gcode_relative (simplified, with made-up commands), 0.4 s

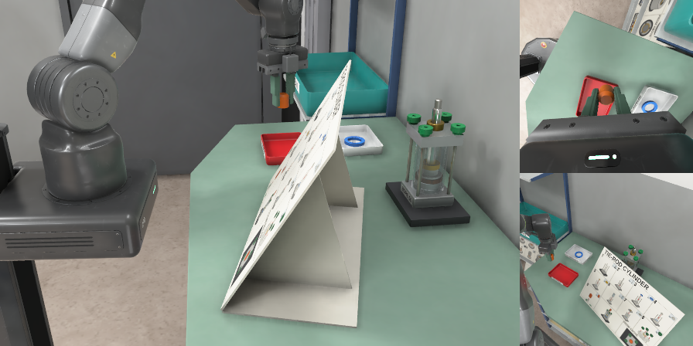R 449 325 103, 1 -1 -100, 89 46 0, 27. Base. Camera 373 -956 531, 1 90 -44, 100 -2 -2

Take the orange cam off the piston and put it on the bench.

G91 G1 X-21.4 Y30.3 Z-68.0 A-0.1 B0.1 C-3.3 S17.2
